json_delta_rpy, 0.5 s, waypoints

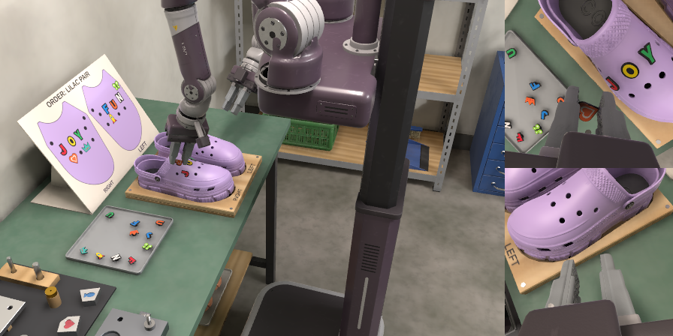R 329 -183 141, 28 65 -70, 94 -33 7, 24. L 359 120 153, 32 0 -95, -77 -57 -27, 21. Base. Camera -174 1099 903, 26 -77 -58, -95 -31 -1

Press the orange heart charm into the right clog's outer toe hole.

{"right": {"position": {"x": 0.0, "y": -0.1, "z": 0.0}}, "left": {"position": {"x": -33.2, "y": -37.4, "z": -14.8}, "rotation": {"roll": 14.7, "pitch": 7.4, "yaw": -54.7}, "grip": 0.00}, "base": {"forward": 0.2, "left": 0.0, "turn_left": 0.0}}
